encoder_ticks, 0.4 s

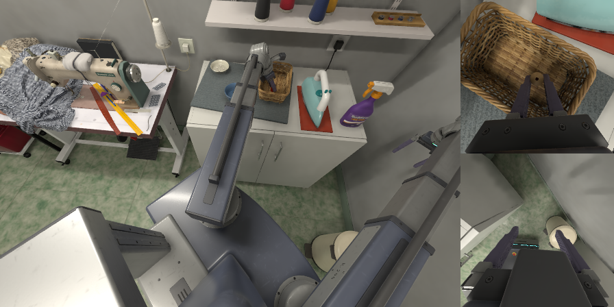R joints 0 150 192 0 -90 0, 793 -169 29, 0 0 -100, 0 -100 0, 80. L joints 35 77 106 22 -73 124, 636 468 57, 44 -14 -89, -30 -95 0, 25. Torso joints 579. Camera 2 50 710, 30 36 -88, 77 -64 0
2048,150,192,2048,1023,2048,80,2441,77,106,2303,1213,3463,25,579

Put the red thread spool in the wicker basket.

2048,150,192,2048,1023,2048,80,2434,79,109,2283,1201,3476,44,579
